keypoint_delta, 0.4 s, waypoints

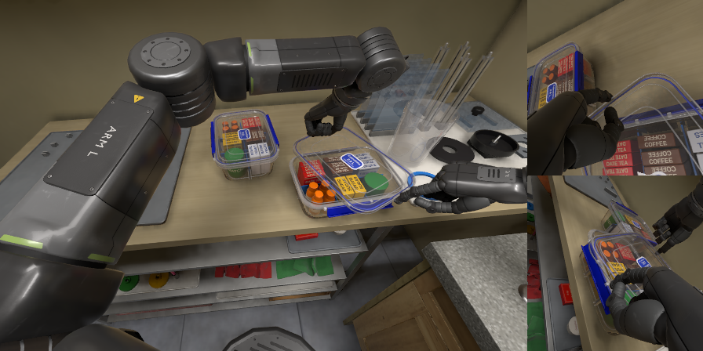R 316 370 241, -13 98 15, -82 -19 55, 0, tips 33 78 95, 30 100 124, 5 40 64, -10 37 59, -22 38 54. L 150 348 422, 9 98 -20, 51 -22 -83, 0, tips 33 -78 95, 30 -120 117, 6 -40 64, -10 -38 59, -22 -38 55. Base. Head 19 43. Camera 1335, -2 74 68, 100 3 0

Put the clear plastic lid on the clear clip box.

R509523513492501492493500492t499501500i499510497m500500501r500500500l500500500 L493527494500499494500499494t500500500i499510505m500501500r500500501l500500500 B500500500
